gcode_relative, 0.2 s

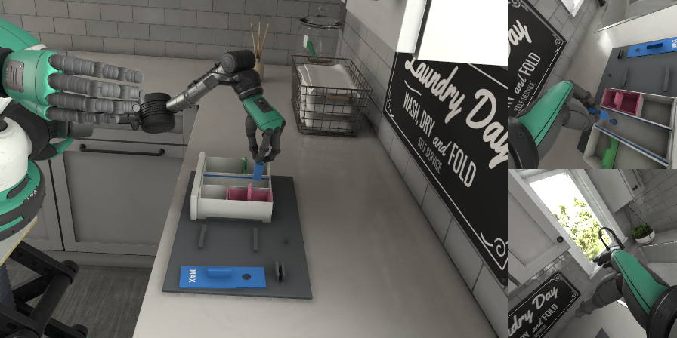R 448 -260 1345, 89 41 -17, 44 -87 21, 96, tips 15 -12 123, 21 106 124, 4 106 125, -13 107 122, -28 104 102. L 625 144 1050, -2 1 -100, -75 66 2, 3, tips 15 -37 124, 24 -52 125, 6 -59 125, -10 -43 56, -22 -42 51. Base. Camera 619 -796 1521, 0 88 -47, 100 4 7

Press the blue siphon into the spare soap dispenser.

T2 G91 G1 X-2.5 Y5.9 Z-10.3 A0.1 B-0.1 C-0.5 S0.0
